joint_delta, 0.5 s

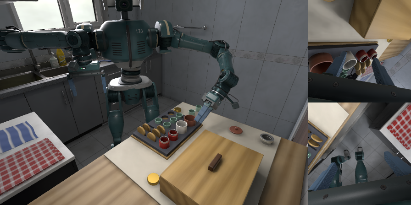R joints 104 55 -95 124 -80 91 -111, 368 -200 245, 0 0 -100, -1 -100 0, 110. L joints 68 61 -82 88 -64 55 50, 509 243 115, 16 -63 -76, 56 -58 59, 60. Torso joints 422. Base. Camera 1050 -77 534, -86 19 -48, 23 97 -3

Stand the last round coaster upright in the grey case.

L477462508291647579681500 B500500500
